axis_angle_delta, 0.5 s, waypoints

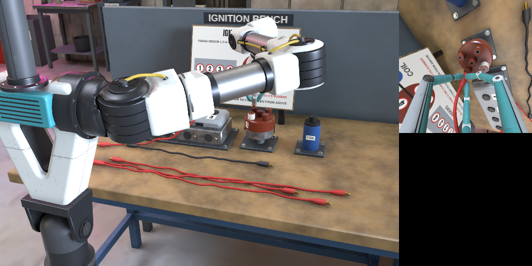R 726 -285 160, 39 16 -91, -62 78 -13, 9, tips 0 -12 197, 7 1 196, -10 10 198. Base. Camera -615 -610 699, 84 34 -43, 36 -93 -4

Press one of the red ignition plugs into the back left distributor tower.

position: 0.0 -0.1 -0.8; rotation: -0.03 0.99 -0.16 0.3; gripper: 0.0; thumb: 0.0 1.7 -0.6; index: -1.7 -0.6 -0.6; middle: 2.2 -1.7 -1.1
base: 0.0 0.0 0.0
